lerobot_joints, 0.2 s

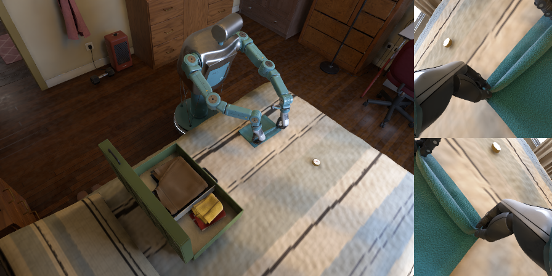R joints 88 12 -64 48 53 -74 24, 711 -135 34, -30 -4 -95, 94 14 -31, 0, tips 15 36 125, 20 53 126, 4 51 125. L joints 99 -1 -88 24 80 -63 14, 730 96 35, -30 6 -95, -93 20 31, 0, tips 17 -38 125, 23 -53 126, 4 -50 124. Torso joints 114. Base. Camera 1229 -1156 1409, -42 45 -79, 66 75 7
{"right_j1.pos": 88.5, "right_j2.pos": 12.1, "right_j3.pos": -64.1, "right_j4.pos": 48.2, "right_j5.pos": 53.5, "right_j6.pos": -73.8, "right_j7.pos": 23.9, "right_grip.pos": 0, "right_thumb_x.pos": 14.6, "right_thumb_y.pos": 36.5, "right_thumb_z.pos": 124.9, "right_index_x.pos": 20.4, "right_index_y.pos": 52.7, "right_index_z.pos": 125.8, "right_middle_x.pos": 4.5, "right_middle_y.pos": 51.2, "right_middle_z.pos": 125.3, "left_j1.pos": 98.6, "left_j2.pos": -0.7, "left_j3.pos": -88.2, "left_j4.pos": 23.6, "left_j5.pos": 79.8, "left_j6.pos": -62.6, "left_j7.pos": 13.6, "left_grip.pos": 0, "left_thumb_x.pos": 17.4, "left_thumb_y.pos": -38.2, "left_thumb_z.pos": 125.2, "left_index_x.pos": 23.4, "left_index_y.pos": -53.4, "left_index_z.pos": 126.2, "left_middle_x.pos": 4.3, "left_middle_y.pos": -50.3, "left_middle_z.pos": 123.8, "t1.pos": 114.3, "forward.pos": 0.0, "left.pos": 0.0, "turn_left.pos": 0.0}

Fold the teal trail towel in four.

{"right_j1.pos": 88.6, "right_j2.pos": 11.8, "right_j3.pos": -64.0, "right_j4.pos": 47.6, "right_j5.pos": 53.5, "right_j6.pos": -73.7, "right_j7.pos": 23.6, "right_grip.pos": 0, "right_thumb_x.pos": 17.3, "right_thumb_y.pos": 57.3, "right_thumb_z.pos": 116.7, "right_index_x.pos": 19.5, "right_index_y.pos": 39.1, "right_index_z.pos": 120.2, "right_middle_x.pos": 4.2, "right_middle_y.pos": 45.3, "right_middle_z.pos": 121.8, "left_j1.pos": 98.5, "left_j2.pos": -0.8, "left_j3.pos": -88.3, "left_j4.pos": 23.3, "left_j5.pos": 79.6, "left_j6.pos": -62.3, "left_j7.pos": 13.6, "left_grip.pos": 0, "left_thumb_x.pos": 17.1, "left_thumb_y.pos": -61.0, "left_thumb_z.pos": 116.5, "left_index_x.pos": 20.0, "left_index_y.pos": -38.0, "left_index_z.pos": 119.7, "left_middle_x.pos": 4.0, "left_middle_y.pos": -47.6, "left_middle_z.pos": 122.1, "t1.pos": 114.3, "forward.pos": 0.0, "left.pos": -0.1, "turn_left.pos": 0.0}
